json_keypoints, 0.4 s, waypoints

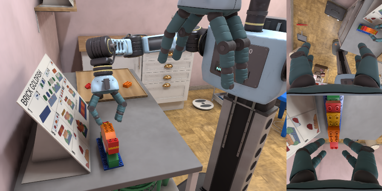R 570 -129 148, 13 41 -91, -95 30 0, 44, tips 18 -30 131, 19 30 131, -19 29 131, -19 -30 131. L 559 164 406, 0 0 -100, 0 -100 0, 112, tips 19 66 131, 19 -66 131, -19 -66 131, -19 66 131. Base. Camera 837 367 511, -56 -69 -45, -79 61 4
{"right": {"points": [554.6, -177.9, 256.2, 600.3, -139.0, 147.5, 539.3, -119.5, 147.7], "thumb": [18.4, -30.4, 131.4], "index": [18.6, 29.9, 130.9], "middle": [-18.6, 29.4, 131.3], "ring": [-18.6, -30.0, 131.2]}, "left": {"points": [559.4, 164.2, 526.1, 559.1, 98.4, 406.0, 559.1, 230.1, 406.1], "thumb": [18.6, 66.1, 131.1], "index": [18.6, -66.1, 131.0], "middle": [-18.6, -66.1, 131.0], "ring": [-18.6, 66.1, 131.0]}, "base": [0.0, 0.0, 0.000]}

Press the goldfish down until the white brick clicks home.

{"right": {"points": [555.6, -176.6, 229.4, 597.5, -137.9, 120.1, 543.5, -120.6, 120.2], "thumb": [18.4, -28.7, 130.9], "index": [18.6, 27.6, 130.5], "middle": [-18.6, 28.1, 131.0], "ring": [-18.6, -27.8, 130.9]}, "left": {"points": [559.5, 164.2, 525.9, 559.4, 98.4, 405.8, 559.4, 230.1, 405.9]}, "base": [-0.1, 0.0, 0.000]}
